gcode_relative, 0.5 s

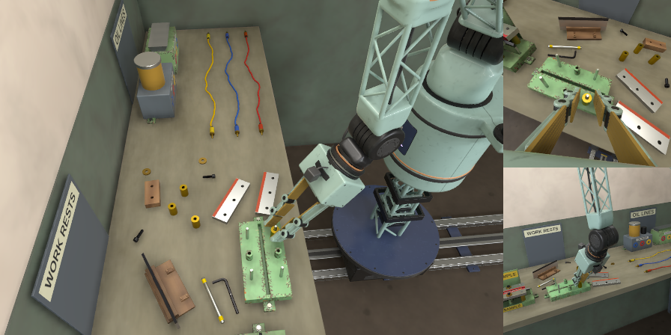R 605 337 67, 58 14 -80, 24 -97 1, 34. Base. Camera 718 784 849, -7 -64 -77, -100 10 0

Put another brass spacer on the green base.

G91 G1 X-2.8 Y-8.4 Z46.7 A0.9 B-0.6 C0.0 S39.6
